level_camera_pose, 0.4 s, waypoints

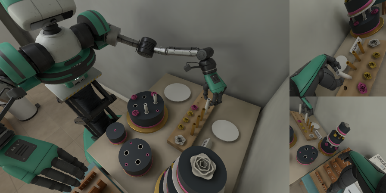R -252 364 128, 0 100 -1, 97 -1 -24, 96, tips 15 -12 123, 21 106 124, 4 106 125, -13 107 122, -28 104 102. L 254 541 468, 0 100 1, -39 -1 92, 26, tips 15 -26 124, 24 -67 125, 6 -66 125, -10 -40 66, -21 -39 59. Base. Camera 678, -8 71 70, 99 11 0
R437591282500600499597499476096t500500500i500500500m500500500r500500500l500500500 L563635367500600501461499592026t500500500i500500500m500500500r500500500l500500500 B500500500

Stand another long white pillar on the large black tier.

R437591282500600499597500476096 L563636367499600500462499592014t500495500i500507500m500508500
